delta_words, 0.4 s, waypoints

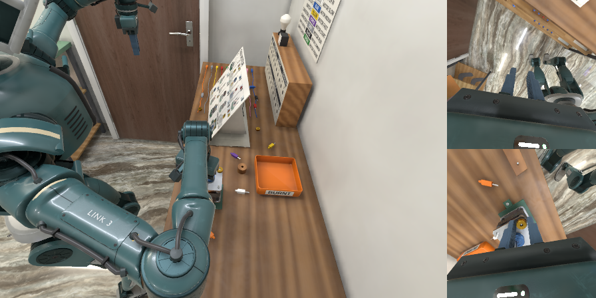R -40 566 392, 0 100 1, -94 -1 33, 25. L -303 362 840, 1 100 0, 23 0 -97, 23. Base. Camera 687, 5 72 69, 100 -7 0

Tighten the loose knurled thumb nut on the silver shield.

R down 1 near 1 ccw 11 L right 0
